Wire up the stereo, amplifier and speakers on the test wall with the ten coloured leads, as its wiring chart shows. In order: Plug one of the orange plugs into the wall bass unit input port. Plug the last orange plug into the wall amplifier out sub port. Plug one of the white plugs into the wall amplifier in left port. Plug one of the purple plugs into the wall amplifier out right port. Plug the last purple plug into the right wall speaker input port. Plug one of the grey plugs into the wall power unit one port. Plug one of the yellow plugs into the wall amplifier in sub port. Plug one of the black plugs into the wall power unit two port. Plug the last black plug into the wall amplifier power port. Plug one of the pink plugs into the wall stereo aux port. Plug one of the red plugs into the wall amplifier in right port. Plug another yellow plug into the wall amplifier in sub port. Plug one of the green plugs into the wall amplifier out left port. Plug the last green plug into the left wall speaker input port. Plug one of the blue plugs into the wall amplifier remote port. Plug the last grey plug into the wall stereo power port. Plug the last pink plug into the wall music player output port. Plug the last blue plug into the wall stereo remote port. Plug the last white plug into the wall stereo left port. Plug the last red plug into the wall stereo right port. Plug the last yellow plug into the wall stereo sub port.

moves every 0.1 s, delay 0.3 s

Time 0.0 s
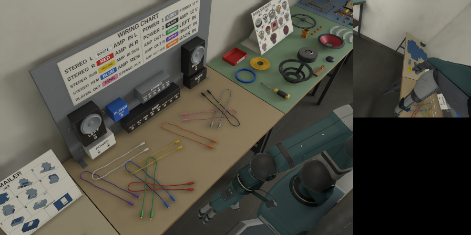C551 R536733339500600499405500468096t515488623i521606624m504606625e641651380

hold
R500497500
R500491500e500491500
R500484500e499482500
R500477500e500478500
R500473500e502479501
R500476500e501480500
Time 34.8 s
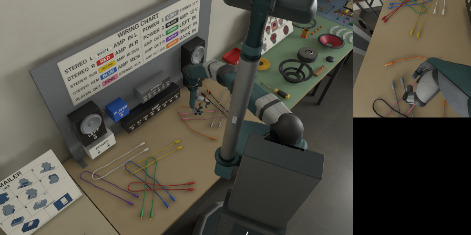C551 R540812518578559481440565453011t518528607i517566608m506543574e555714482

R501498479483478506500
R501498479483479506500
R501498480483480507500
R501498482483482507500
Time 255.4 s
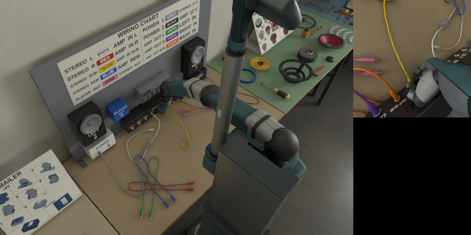C551 R485822535513570570453567442000t520535606i519556609m506545562e537720457

Rt500499500i499501500
Rt500497500i497504500
Rt500495500i499505500
Rt498492500i498510499m500499505
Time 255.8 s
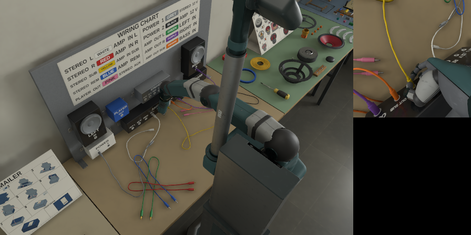C551 R485822535513570570453567442001t520535607i520556609m506545562e537720457

Rt498496500i499507499m500499506
Rt498499500i499503499m500501507
R500499499m500500506
R499496497m500500505
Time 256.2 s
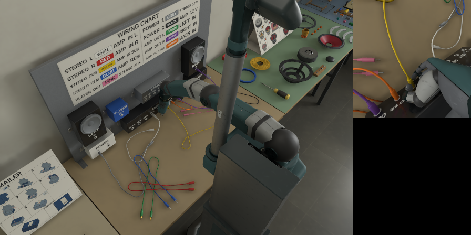C551 R485822535513570570453567442011t519528606i518564609m506544565e537720457

R499493493500499500500m500499504
R499489489500498500500m500500502
R498486486
R497486487500498500500
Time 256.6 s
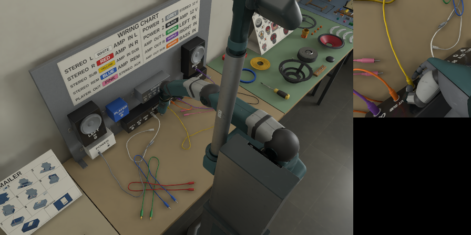C551 R485821534513570570453567442011t518528606i517565608m506544572e537719457

R498489489
R499494493
hold
hold
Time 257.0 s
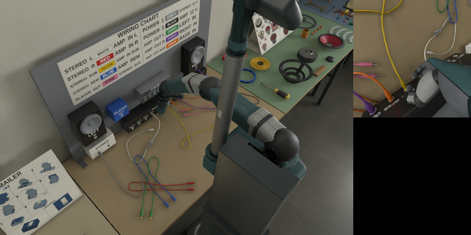C551 R484816529511570571455567441011t518528606i517565608m506544574e535708456

hold
R508499502500505501500
R515499503500510503500
R521499504499514504500
R525499505499518505500
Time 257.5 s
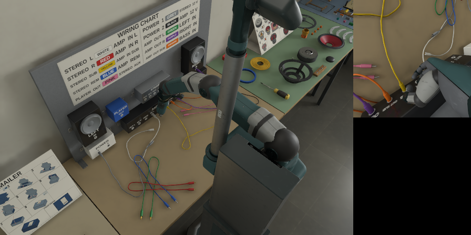C551 R483815527511570571455567441011t518528606i517565608m506544574e535706456

R530498507499521506500
R533498508499523507500
R536498509499525507500
R537498509499526508500
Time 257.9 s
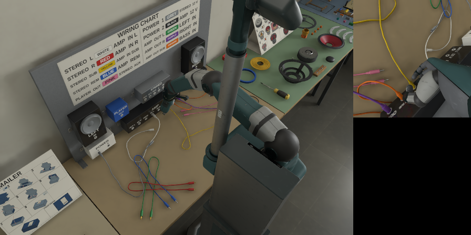C551 R492815529521571567440563451011t518528606i517565608m506544574e538701458

R537498508499526508500
R537497509499526508500
R538498509499526509500
R539498509499526509500
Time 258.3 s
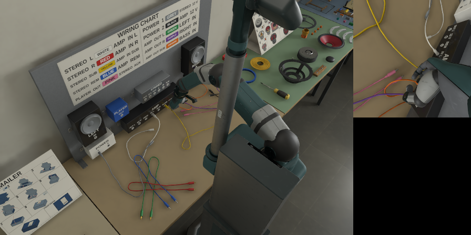C551 R508814532536576555419555477011t518528606i517565608m506544574e545694461

R539498509499526509500
R538497510500526509500
R538498509500526510500
R538498509500525510500
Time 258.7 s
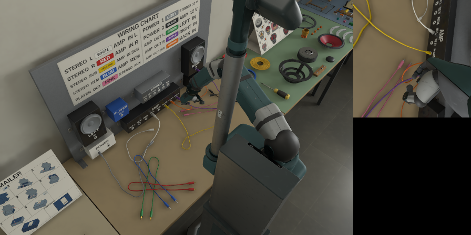C551 R525813535544582537410543511011t518528606i517565608m506544574e553690465

R539498509500525510500
R540498509501525510500
R539498509501525510500
R539498508501525510500
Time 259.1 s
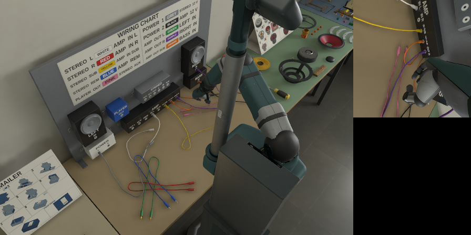C551 R541813539543588520417530546011t518528606i517565608m506544574e563686468

R540497508501525511500
R540498508502525511500
R539498508502525511500
R539499507502524511500
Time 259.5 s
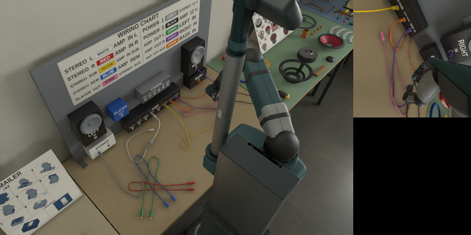C551 R557812542533594506437517576011t518528606i517565608m506544574e573684470

R538499507502522510500
R536499506503521510500
R533503505503519509500
R531508505502516507500
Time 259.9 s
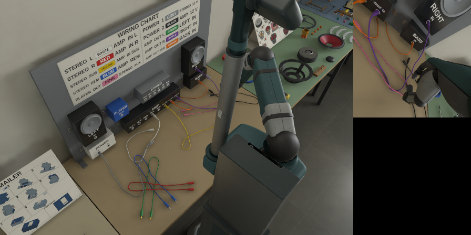C551 R573811545517599499468507594011t518528606i517565608m506544574e582683472

R525516504501511505500
R519522503501506502500
R514522502501503500500
R510518502
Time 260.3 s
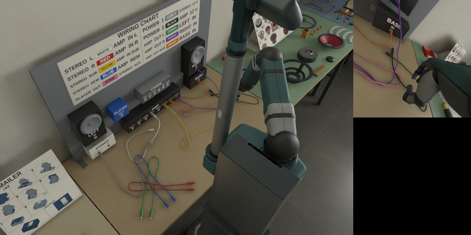C551 R587813547503600499496501600011t518528606i517565608m506544574e591685473

R507513501500501500500
R504508500
R502505500
R502502500
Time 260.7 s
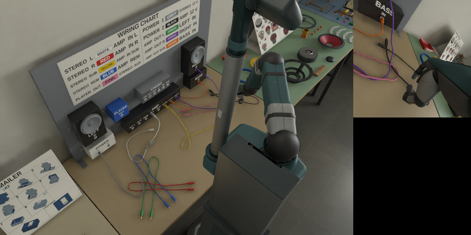C551 R593822548501600500502500600011t518528606i517565608m506544574e594693475

hold
R500500500
hold
hold
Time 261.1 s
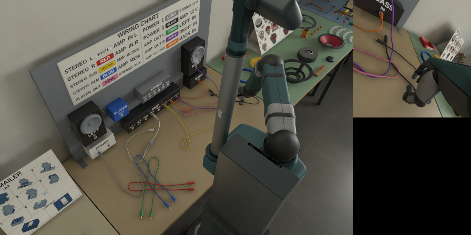C551 R594825549501600500503500600011t518528606i517565608m506544574e595696475

R498505506
R496510512
R495513514500500501500
R495514513
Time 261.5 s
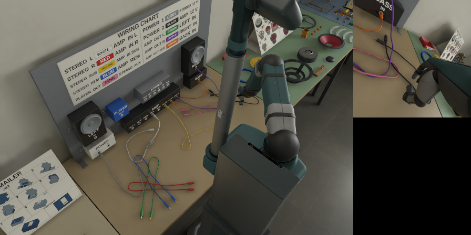C551 R594825549501600500503500600011t518528606i517565608m506544574e595696476

R497513509
R499513504
R500511501
R500508500
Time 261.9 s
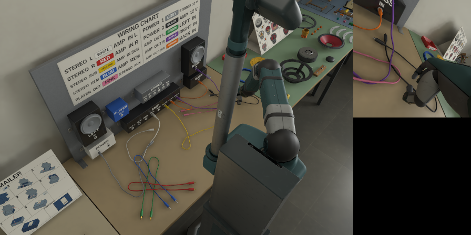C551 R592830554500600499503501600011t518528606i517565608m506544574e594704477

R500504500
hold
hold
Rt500505500i501495500
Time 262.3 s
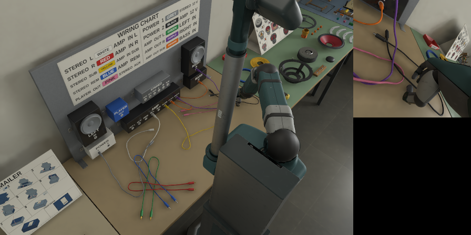C551 R592835555500600500503500600011t518528606i517565608m506544574e593709477

hold
hold
Rt500502500i500495501
hold
Rt500502500i500495500
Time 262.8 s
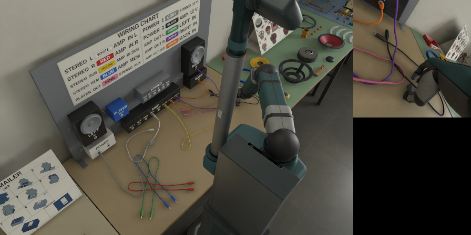C551 R592835555500600500503500600006t518532607i518562607m506544574e593709477

Rt500503500i501495500
Rt500503500i501495500
Rt500503500i501495500
Rt500503500i500496500
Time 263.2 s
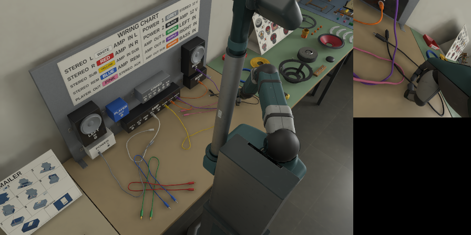C551 R592835556500600500503500600001t518534607i518557608m506544574e593709477

Rt500503499i500496499
Rt500505499i501495498
Rt500502499i500498499
Rt500504497i501496497m500500499
Rt500507496i501494496m500500497
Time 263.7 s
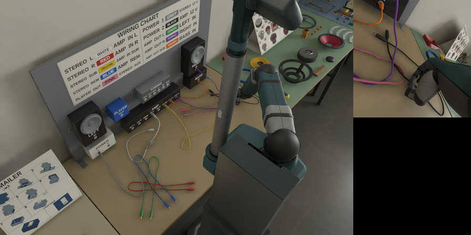C551 R592835555500600500503500600000t518537607i519552608m506544574e593709477

Ri501493496
R501500500m500500497
R503495500m500500497
R505488500500501500500m500500497
R505479500501502501500m500500497
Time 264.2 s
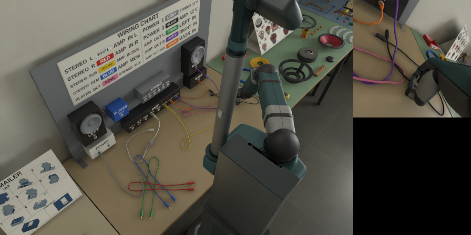C551 R592835555500600500503500600000t518537606i519551607m506544571e593709477

R505472499501504502500m500500497
R505465499502505503500m500500497
R505461499502505503500m500500497
R505458499502506504500m500500497
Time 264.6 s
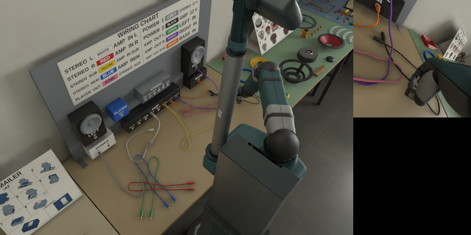C551 R593830555500600500504500600000t518537607i519551607m506544568e594705477

R505458499502506504500m500501498
R505458499501506504500
R505458499501506504500m500501499
R506458499502506504500
